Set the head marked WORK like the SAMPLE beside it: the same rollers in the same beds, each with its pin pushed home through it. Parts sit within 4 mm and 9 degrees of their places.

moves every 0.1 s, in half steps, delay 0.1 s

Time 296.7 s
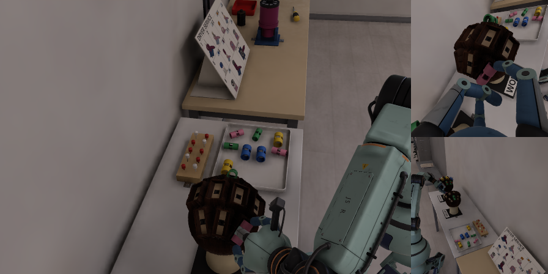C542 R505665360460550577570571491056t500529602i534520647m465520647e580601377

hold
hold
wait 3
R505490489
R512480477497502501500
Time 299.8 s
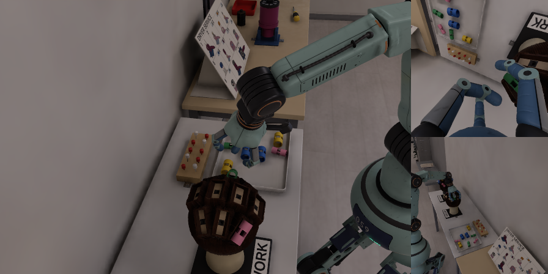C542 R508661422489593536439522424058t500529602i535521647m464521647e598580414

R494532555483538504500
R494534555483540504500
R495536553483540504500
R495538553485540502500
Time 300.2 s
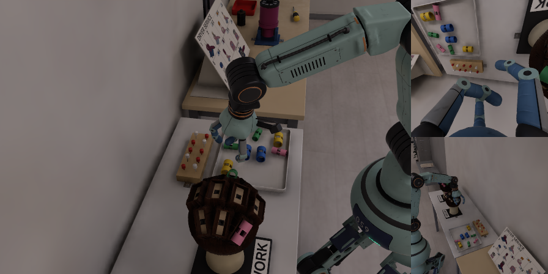C542 R507668432495596527420512441058t500529602i535521647m464521647e593581416

R495540553485540502500
R492542554486540501500
R494544555487540499500
R495546553488540500500
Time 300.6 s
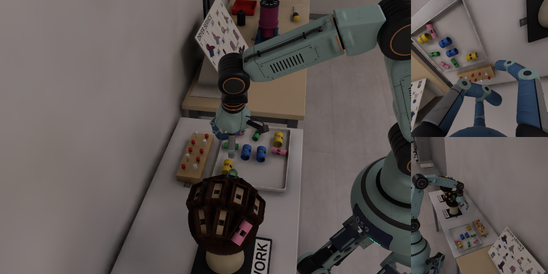C542 R506679446503599515405507471058t500529602i535521647m464521647e585584420

R495550553489542498500
R494552552489542495500
R494558552489540495500
R496560552490538496500
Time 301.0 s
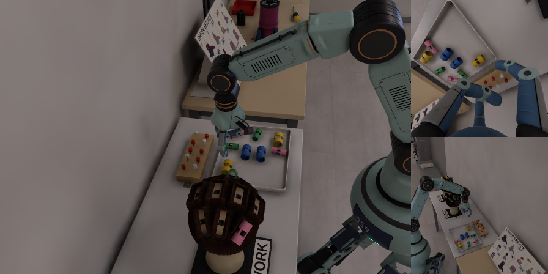C542 R505689456508599506400508498058t500529602i535521647m464521647e575589426

R498560546491538495500
R497558538493534493500
R499554528496524495500
R503548518497516498500
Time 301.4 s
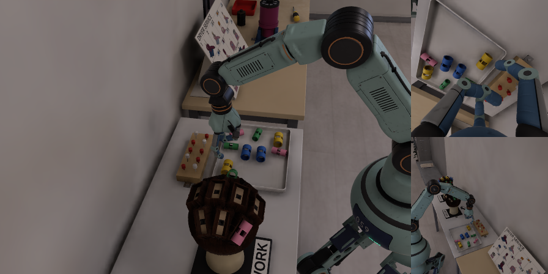C542 R505702464513599498403513522058t500529602i535521647m464521647e566596434

R503538507498510499500
R503526502
R503512499
R500502500
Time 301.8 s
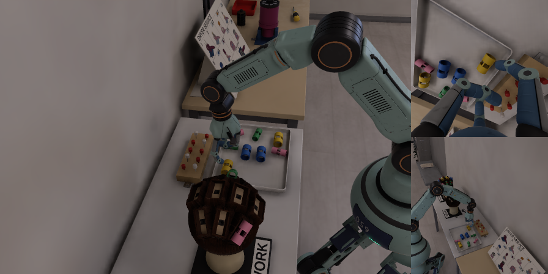C542 R505708465514599497404514526058t500529602i535521647m464521647e564599435

hold
R500500500
hold
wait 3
R501512498
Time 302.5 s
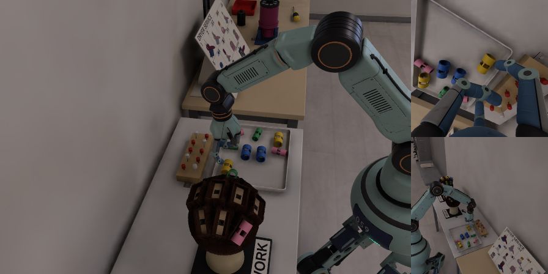C542 R505708465514599497404514526058t500529602i535521647m464521647e564599435

R502524497
R502534497
R502538497
R504534498
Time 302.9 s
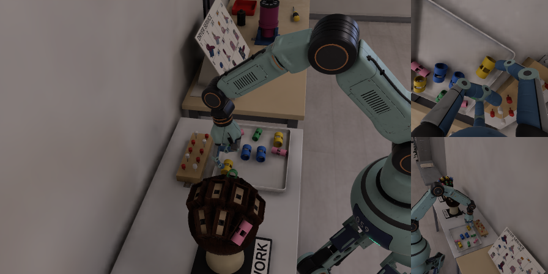C542 R506715464514599497404514526058t500529602i535521647m464521647e561601436

R503526499
R503520499
R501514498
hold
